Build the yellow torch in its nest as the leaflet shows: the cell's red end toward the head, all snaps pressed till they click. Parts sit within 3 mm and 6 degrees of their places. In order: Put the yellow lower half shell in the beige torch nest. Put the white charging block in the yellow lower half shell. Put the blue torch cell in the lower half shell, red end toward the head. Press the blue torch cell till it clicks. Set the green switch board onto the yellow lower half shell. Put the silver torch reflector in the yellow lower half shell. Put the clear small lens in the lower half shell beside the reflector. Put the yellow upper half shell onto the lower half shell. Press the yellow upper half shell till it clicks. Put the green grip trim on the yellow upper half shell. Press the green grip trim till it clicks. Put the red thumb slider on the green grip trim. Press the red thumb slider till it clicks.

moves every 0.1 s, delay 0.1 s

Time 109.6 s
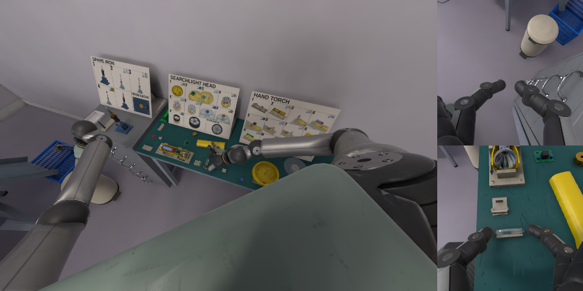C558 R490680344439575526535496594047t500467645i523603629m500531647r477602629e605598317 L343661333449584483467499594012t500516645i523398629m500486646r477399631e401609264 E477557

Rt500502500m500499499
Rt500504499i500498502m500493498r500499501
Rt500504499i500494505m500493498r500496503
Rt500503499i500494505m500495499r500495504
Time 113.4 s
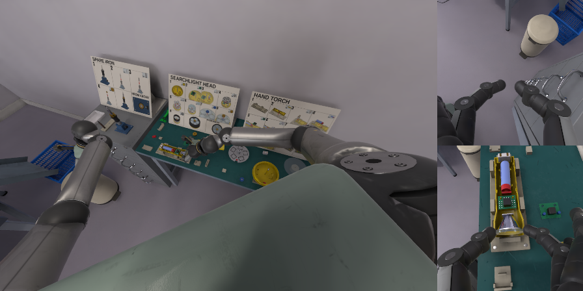C558 R460676355439575526535496593038t500471644i523585641m500526647r477585641e579605327 L343661333449584483467499595012t500516645i523398629m500486646r477399631e401609263 E477557

R500502499500501499500
R500503499
R500503499500500500500
R501504499
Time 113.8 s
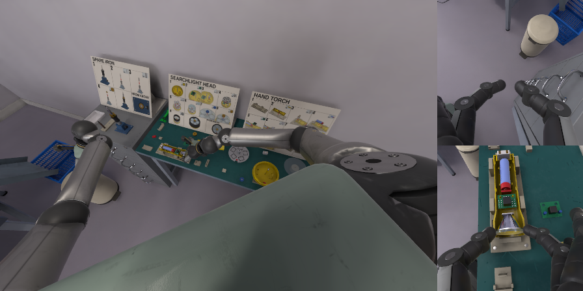C558 R460677355440576527536496593038t500471644i523585641m500526647r477585641e578606327 L343661333449584483467499595012t500516645i523398629m500486646r477399631e401609264 E477557

R501503499
R501503499
R501503500
hold
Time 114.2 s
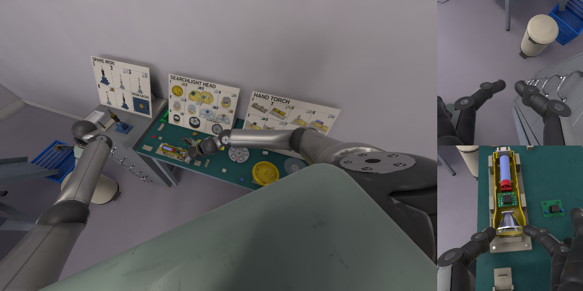C558 R460678355440575526536496593038t500471644i523585641m500526647r477585641e578607326 L343661333449584483467499595012t500516645i523398629m500486646r477399631e401609264 E477557

R501499499
hold
hold
hold
